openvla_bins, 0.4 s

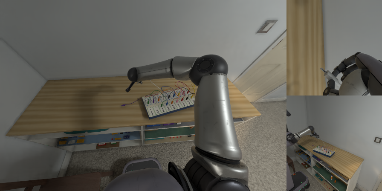R -20 -98 660, 44 35 83, -47 -70 54, 1, tips 14 29 90, 16 46 91, 5 37 53, -8 36 47. Base. Head -8 52. Camera 673, 0 -61 -79

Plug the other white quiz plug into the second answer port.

128 128 129 128 128 128 0 128 128 128 128 128 128 128 128 128 128 128 128 113 132 121 128 128
